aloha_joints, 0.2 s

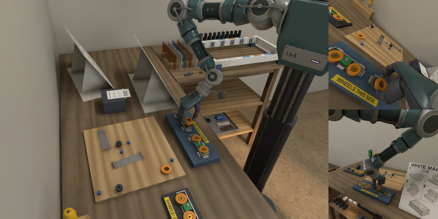R joints 31 83 -105 134 -17 -70 127, 236 -311 69, -1 0 -100, 87 -49 0, 32, tips 15 23 124, 24 70 126, 7 70 125, -10 42 56, -22 42 51. Torso joints 883. Base. Camera 968 118 754, -63 -49 -60, -64 77 4
[0.539, 1.455, -1.840, 2.333, -0.300, -1.214, 2.224, 0.34, 0.015, 0.023, 0.124, 0.024, 0.070, 0.126, 0.007, 0.070, 0.125, -0.010, 0.042, 0.056, -0.022, 0.042, 0.051, 0.883, 0.000, 0.000, 0.000]

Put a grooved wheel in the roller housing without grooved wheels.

[0.538, 1.448, -1.839, 2.326, -0.299, -1.214, 2.225, 0.18, 0.017, 0.035, 0.122, 0.023, 0.063, 0.124, 0.007, 0.064, 0.123, -0.010, 0.041, 0.057, -0.021, 0.041, 0.051, 0.883, 0.000, 0.000, 0.000]
